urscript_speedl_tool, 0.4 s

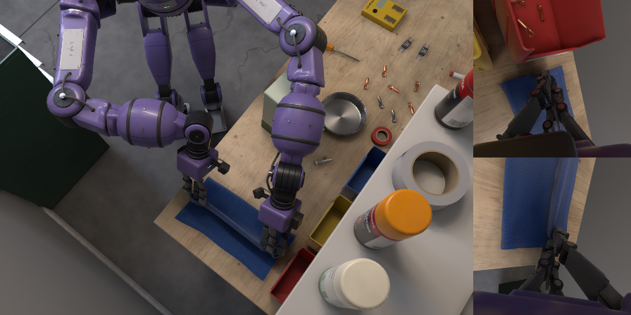R -152 1172 285, -12 86 -50, -55 -48 -68, 0. L 65 1165 134, -13 80 -58, -55 -55 -63, 0. Camera 2139, -3 95 32, 100 3 0

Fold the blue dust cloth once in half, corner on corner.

speedl(in_tool([-0.016, 0.004, 0.081, -0.05, 0.00, -0.01]), a=5) # right
rq_move(253) # right
speedl(in_tool([-0.022, -0.004, 0.081, -0.04, 0.00, 0.00]), a=5) # left
rq_move(252) # left
